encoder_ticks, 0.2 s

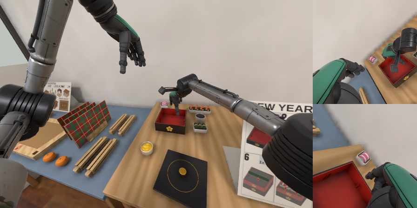R joints 102 -12 -85 34 75 -53 15, 685 162 113, 8 2 -100, 82 57 7, 63, tips 15 -8 124, 16 98 126, 6 43 75, -10 39 70, -21 38 63. L joints 110 52 -45 102 76 -114 40, 486 252 383, 0 0 -100, -100 0 0, 96, tips 15 12 123, 21 -106 124, 4 -106 125, -13 -107 122, -28 -104 102. Torso joints 185. Base. Head 23 19. Camera 177 37 436, 79 37 -49, 38 -92 -8
3212,1908,1077,2438,2907,1440,2214,63,15,-8,124,16,98,126,6,43,75,-10,39,70,-21,38,63,3295,2640,1540,3207,2916,750,2503,96,15,12,123,21,-106,124,4,-106,125,-13,-107,122,-28,-104,102,185,0,0,2048,2310,2260

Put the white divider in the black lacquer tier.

3212,1908,1077,2438,2907,1440,2214,71,15,-12,123,15,105,124,6,43,74,-10,40,66,-21,39,60,3295,2640,1540,3207,2916,750,2503,96,15,12,123,21,-106,124,4,-106,125,-13,-107,122,-28,-104,102,185,0,0,2048,2309,2260
